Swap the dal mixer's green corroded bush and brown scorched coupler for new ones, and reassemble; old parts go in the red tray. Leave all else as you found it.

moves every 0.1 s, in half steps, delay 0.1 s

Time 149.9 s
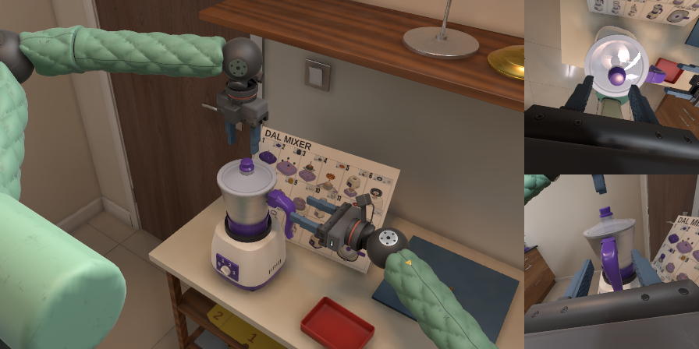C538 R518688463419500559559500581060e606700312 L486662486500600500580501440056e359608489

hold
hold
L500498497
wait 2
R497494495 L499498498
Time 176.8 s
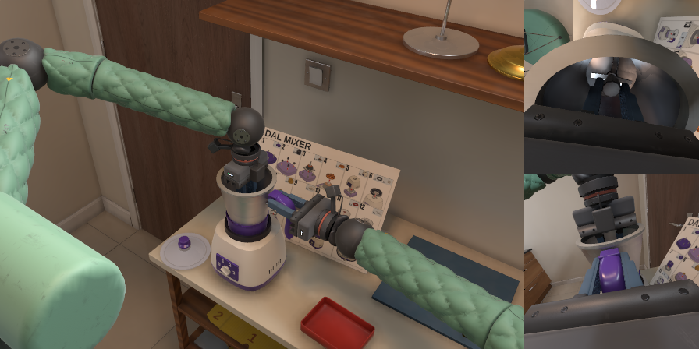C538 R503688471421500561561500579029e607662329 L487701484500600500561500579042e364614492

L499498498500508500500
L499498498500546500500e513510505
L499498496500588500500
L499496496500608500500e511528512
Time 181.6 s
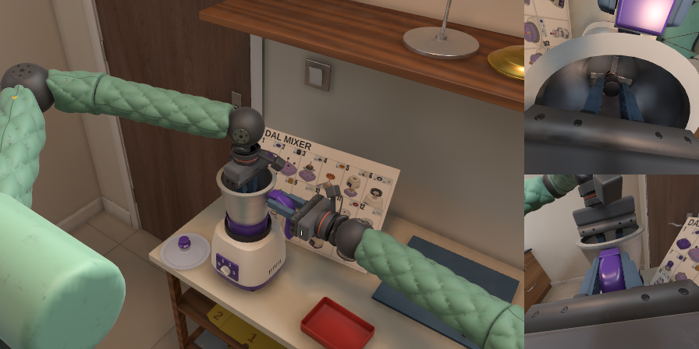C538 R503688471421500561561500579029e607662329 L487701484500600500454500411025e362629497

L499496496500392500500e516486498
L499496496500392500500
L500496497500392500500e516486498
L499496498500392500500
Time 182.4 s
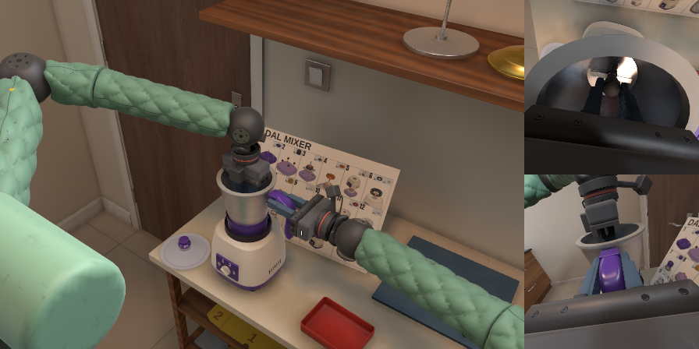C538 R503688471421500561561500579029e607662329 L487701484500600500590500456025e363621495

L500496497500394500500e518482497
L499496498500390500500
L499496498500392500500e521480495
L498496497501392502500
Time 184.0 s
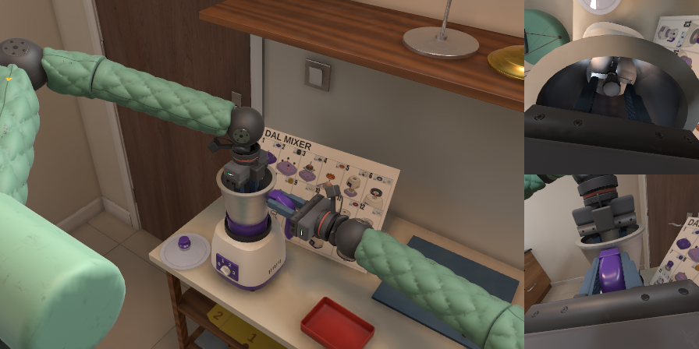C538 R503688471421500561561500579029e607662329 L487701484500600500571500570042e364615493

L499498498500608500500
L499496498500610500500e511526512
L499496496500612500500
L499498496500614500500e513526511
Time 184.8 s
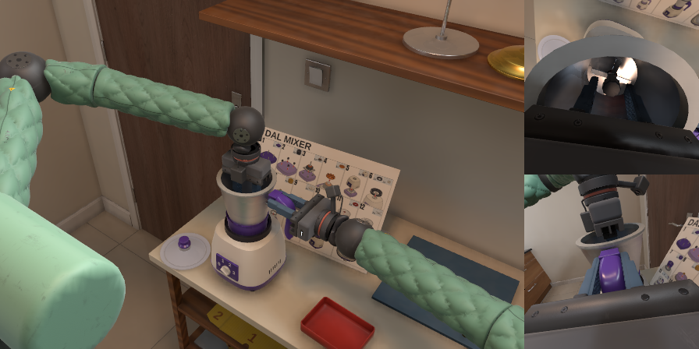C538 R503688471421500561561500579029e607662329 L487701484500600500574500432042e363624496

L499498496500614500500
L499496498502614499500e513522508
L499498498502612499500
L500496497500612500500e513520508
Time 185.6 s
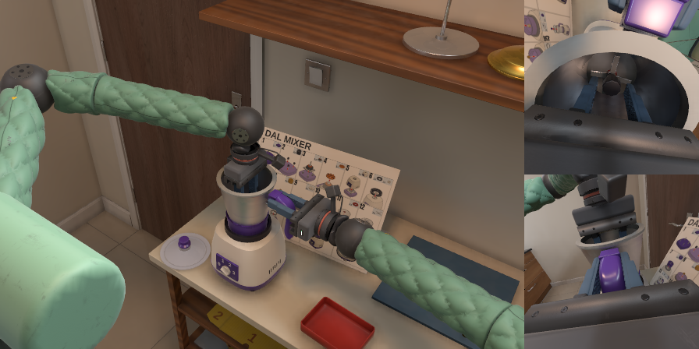C538 R503688471421500561561500579029e607662329 L487701484500600500420500440042e362631498

L499498496500614500500
L500494497502610499500e513516505
L500498497500614500500
L499496496500612500500e513516505
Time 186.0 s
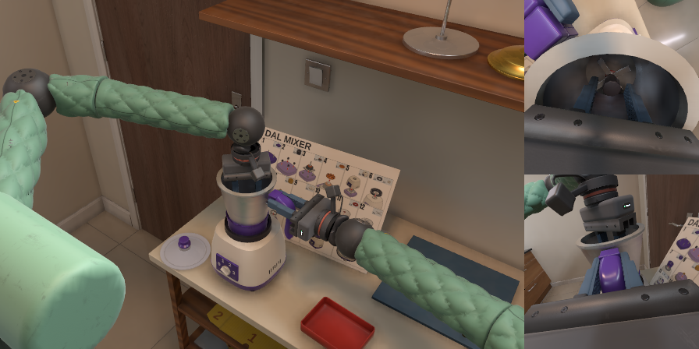C538 R503688471421500561561500579029e607662329 L487701484500600500400500508042e362635499

L499498496500612500500
L499496498500608500500e511514505
L499498498500588500500
L500496497500566500500
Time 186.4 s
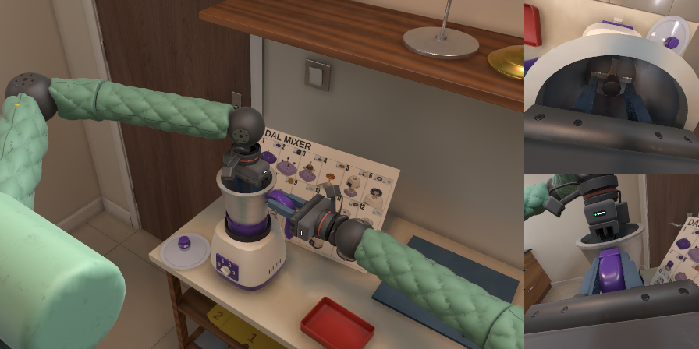C538 R503688471421500561561500579029e607662329 L487701484499600500436500577042e362637499

L499498496500536500500
L500496497
hold
L500496497500498500460
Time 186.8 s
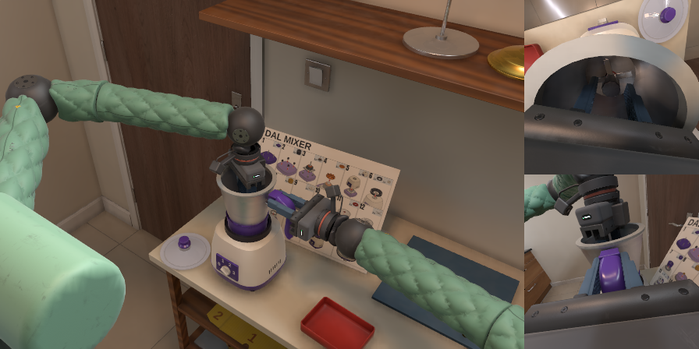C538 R503688471421500561561500579029e607662329 L487701484499600500455500589042e362638499

L500496497500500500460
L500496497502500499460
L499498496502500499460
hold
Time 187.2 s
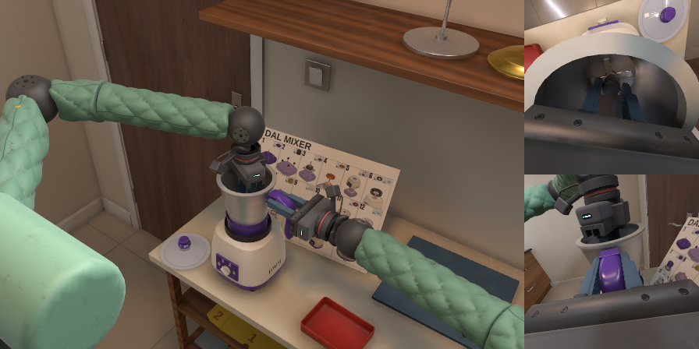C538 R503688471421500561561500579029e607662329 L487701484500600500455500589025e362638499

hold
L499498496500492500500
L499498496500456500500e513494501
L499498496500416500500
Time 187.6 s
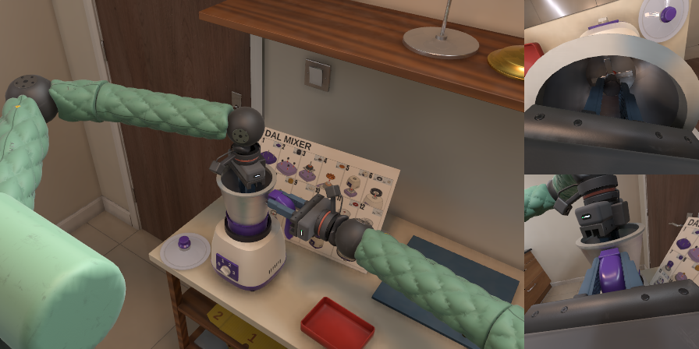C538 R503688471421500561561500579029e607662329 L487701484500600500450500587024e362637499

L499498496500394500500e513492501
L500498497500390500500
L500496497500394500500e513490501
L500496497500392500500
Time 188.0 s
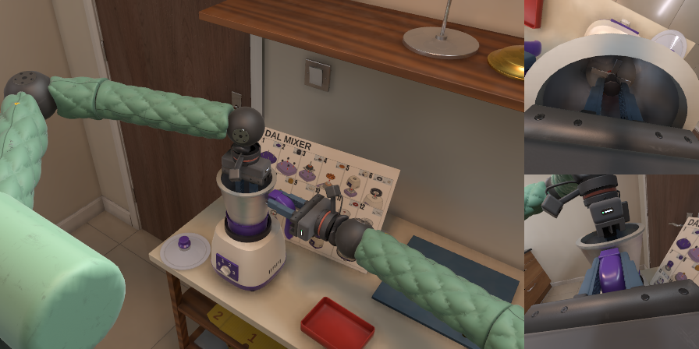C538 R503688471421500561561500579029e607662329 L487701484500600500404500530024e362635499

L500496497500390500500e512488499
L500496497500394500500
L499496496500392500500e512488499
L499496496500392500500
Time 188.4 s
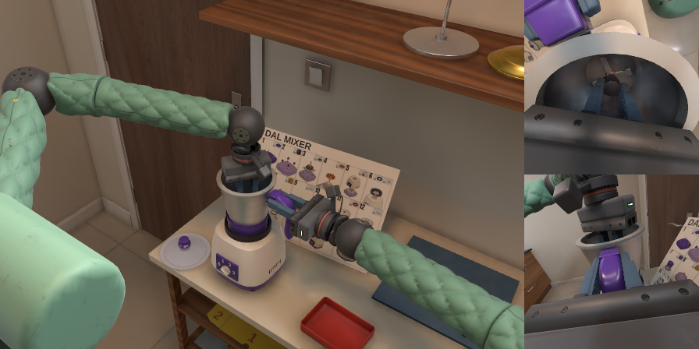C538 R503688471421500561561500579029e607662329 L487701484500600500417500444024e362632498

L499496496500392500500e514488500
L500496497500392500500
L500496497500390500500e516486498
L500496497500390500500
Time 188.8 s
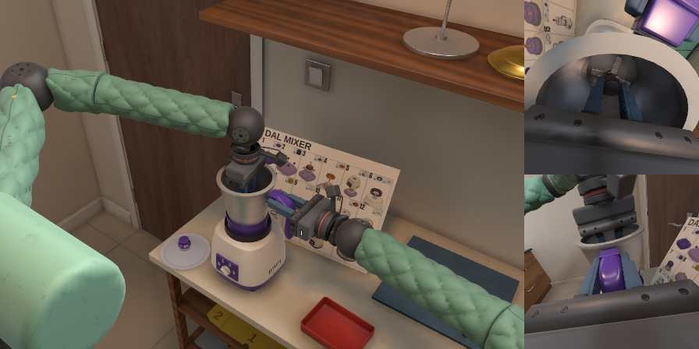C538 R503688471421500561561500579029e607662329 L487701484500600500472500404024e362628497

L500496497500392500500e516486498
L500496497500394500500
L500496497501392502500e520484498
L498496497501392502500
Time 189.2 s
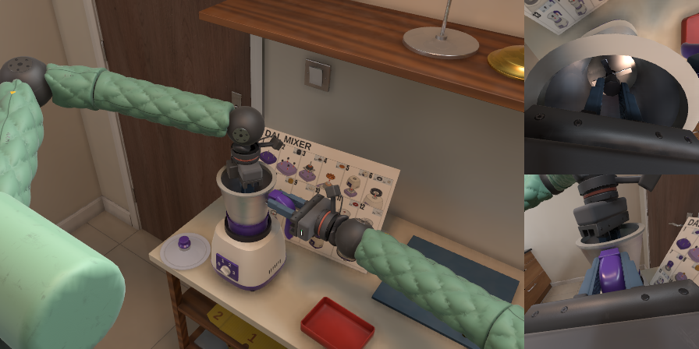C538 R503688471421500561561500579029e607662329 L487701484500600500548500412024e363624496

L498496497500390500500e515484497
L498496497500390500500
L500496497501390502500e518482497
L499496498501394502500
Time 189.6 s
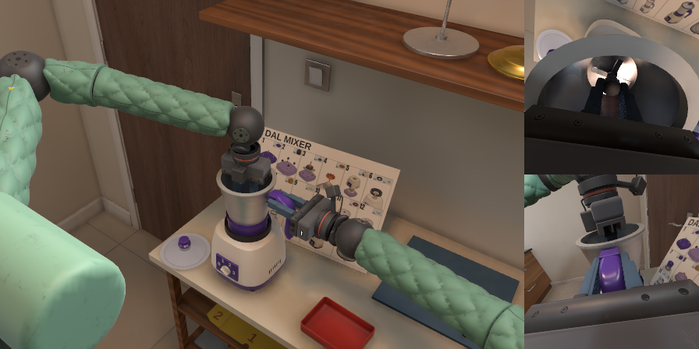C538 R503688471421500561561500579029e607662329 L487701484500600500596500474024e363620495

L500496497500392500500e519480496
L498496497500390500500
L498496497501394502500e521478495
L500496497501400502500
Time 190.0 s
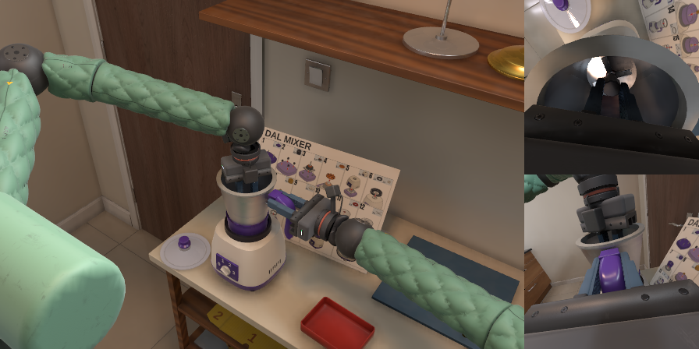C538 R503688471421500561561500579029e607662329 L487701484501600500586500550024e364615493

L500496497501436502500
L499496498500474500500
hold
hold
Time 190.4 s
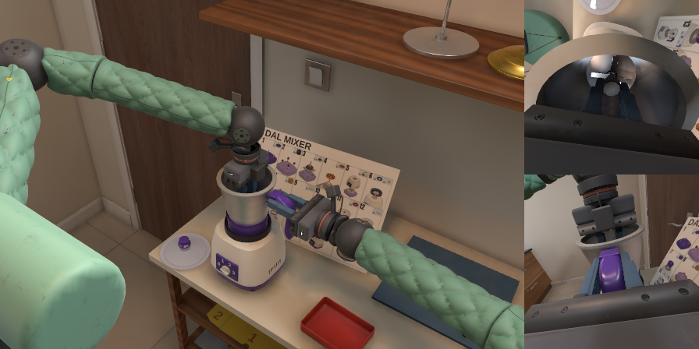C538 R503688471421500561561500579029e607662329 L487701484500600500561500579024e364614492

L499496496500500500518
hold
hold
L499498498
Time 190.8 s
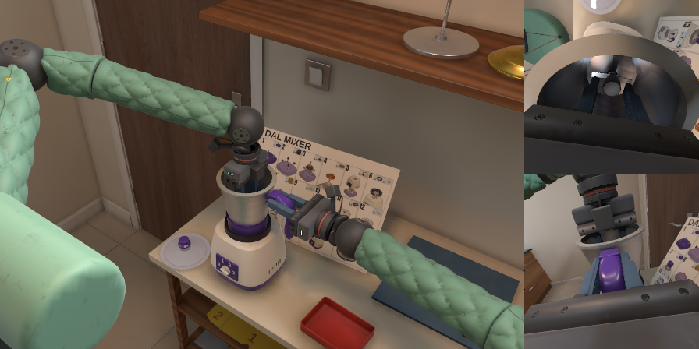C538 R503688471421500561561500579029e607662329 L487700484500600500561500579042e364614492

L499498498500502500500
L500498497500534500500e516508506
L500496497500578500500
L499496496500604500500e513526511
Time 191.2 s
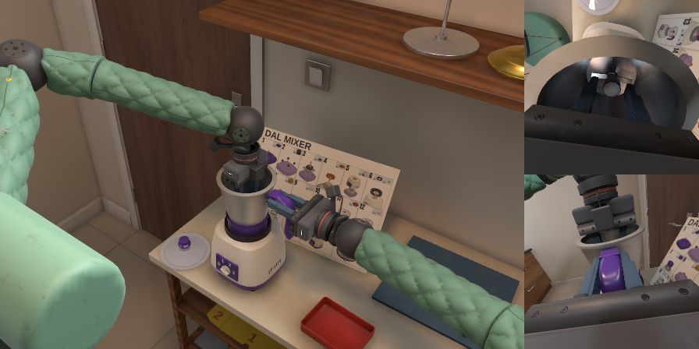C538 R503688471421500561561500579029e607662329 L487701484500600500573500568042e364615493

L498498497500612500500
L500496497500612500500e511528512
L500498497500614500500
L500496497500614500500e513526511
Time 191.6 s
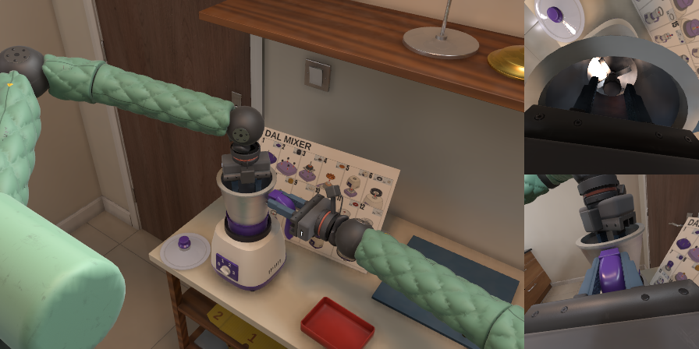C538 R503688471421500561561500579029e607662329 L487700484500600500600500494042e363620495

L499498496500614500500
L500496497502612499500e513522508
L500498497500610500500
L499496496500612500500e511524509
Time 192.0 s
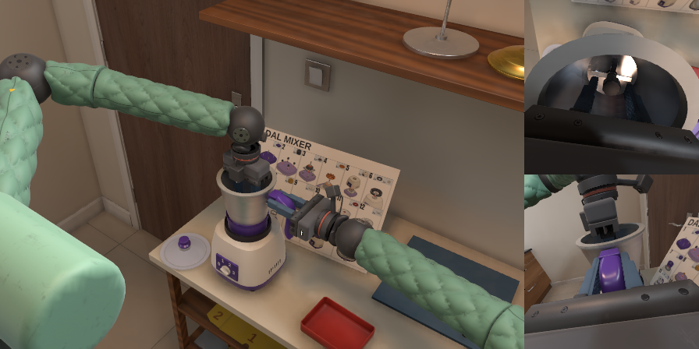C538 R503688471421500561561500579029e607662329 L487701484500600500563500422042e363625496

L498498497500614500500
L499498498500612500500e513520508
L500498497500610500500
L502496496502614499500e515520507
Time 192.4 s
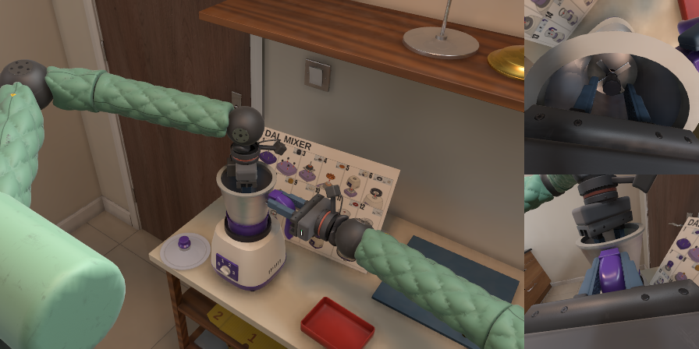C538 R503688471421500561561500579029e607662329 L487701484500600499486499401042e362629497

L499498496500614500500
L500494497500614500500e512518506
L500496497500614500500
L500498497502612499500e512518506
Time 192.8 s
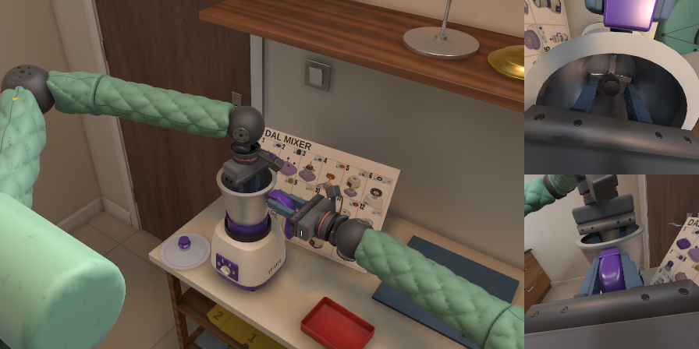C538 R503688471421500561561500579029e607662329 L487700484500600500412500453042e362632498

L498498497500612500500
L498496497500612500500e513516505
L500498497500614500500
L500496497500612500500e509516506
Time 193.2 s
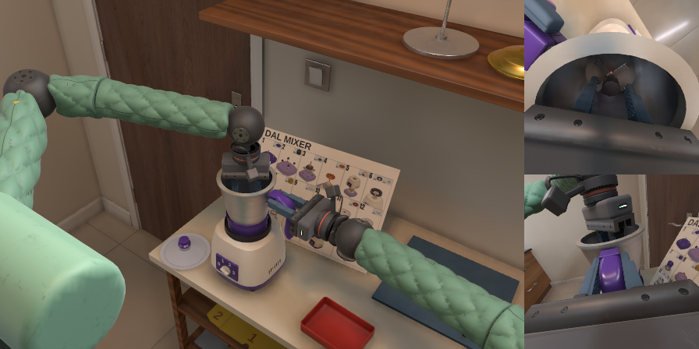C538 R503688471421500561561500579029e607662329 L487701484500600500403500522042e362635499

L500498497500612500500
L500496497500594500500e511512505
L499498496500572500500
L499496496500544500500
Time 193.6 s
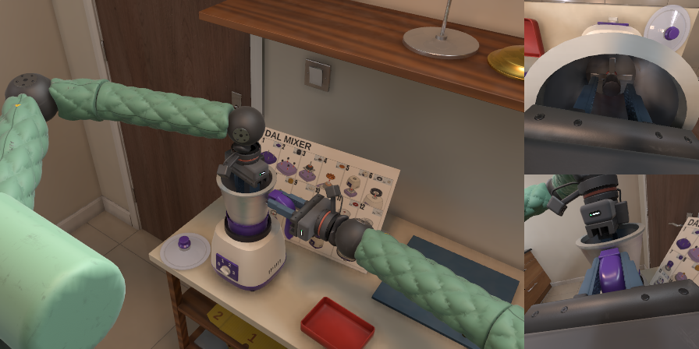C538 R503688471421500561561500579029e607662329 L487701484500600500443500582042e362637499

hold
hold
L500496497502500499460
L500496497502500499460
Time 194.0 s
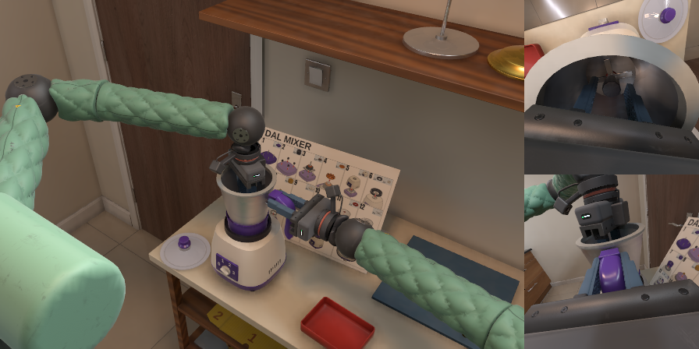C538 R503688471421500561561500579029e607662329 L487701484499600500455500589042e362638499

L500496497500500500462
hold
L500496497500498500500
L500496497500468500500
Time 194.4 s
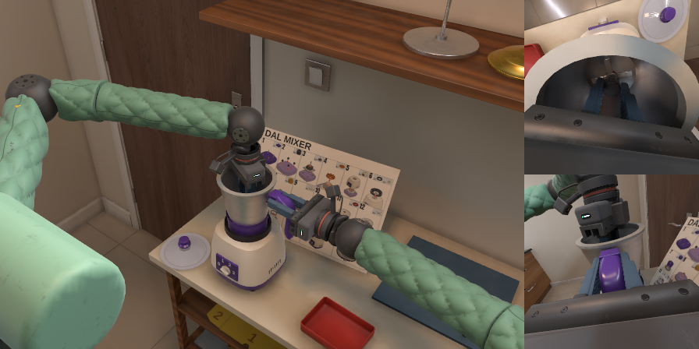C538 R503688471421500561561500579029e607662329 L487701484500600500455500589025e362638499

L500496497500426500500e513494501
L500496497500400500500
L499496496500394500500e510490500
L498496497500392500500
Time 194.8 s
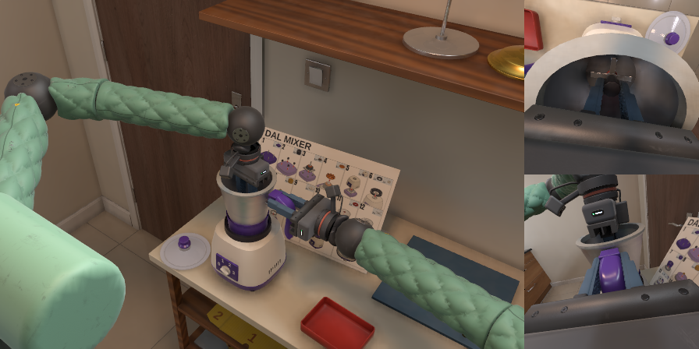C538 R503688471421500561561500579029e607662329 L487701484500600500415500553025e362636499

L498496497500392500500e514490500
L499496498500392500500
L500496497500392500500e514488500
L500496497500390500500
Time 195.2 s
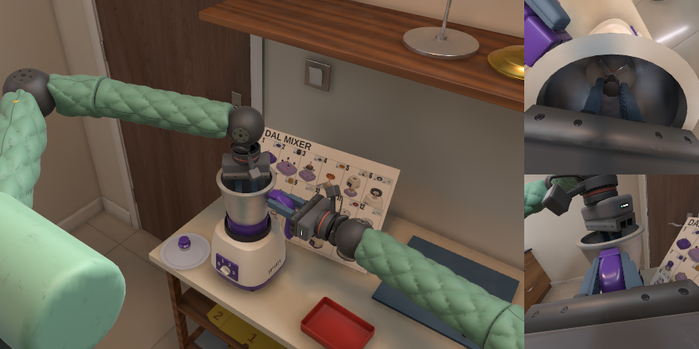C538 R503688471421500561561500579029e607662329 L487701484500600500403500477025e362633498

L498496497500392500500e516488498
L498496497500390500500
L498496497500390500500e516488498
L499496496500392500500
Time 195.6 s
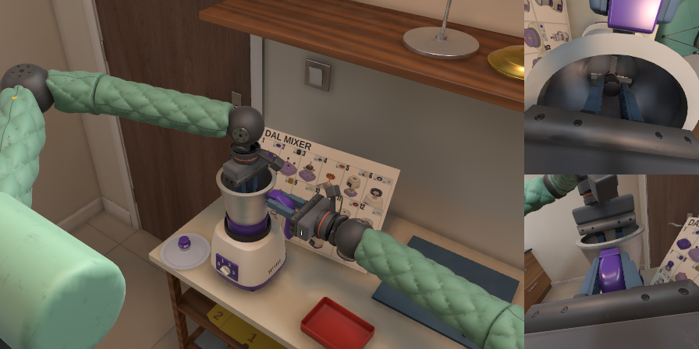C538 R503688471421500561561500579029e607662329 L487701484500600500448500414025e362629497

L499496496501392502500e519486499
L499496496500390500500
L498496497500390500500e513486498
L498496497500390500500
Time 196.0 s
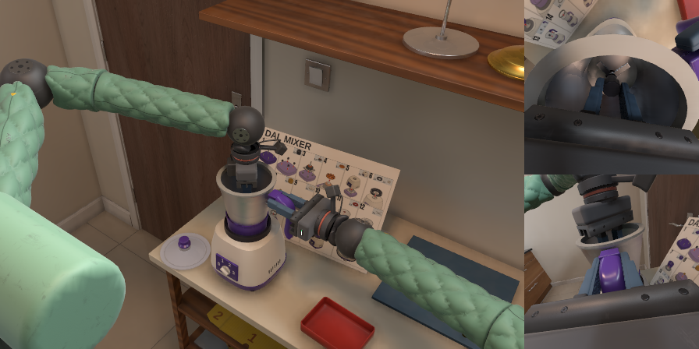C538 R503688471421500561561500579029e607662329 L487701484500600500525500403025e362626496

L499496496501392502500e518482497
L499496496501392502500
L500496497500390500500e518482497
L500496497500392500500
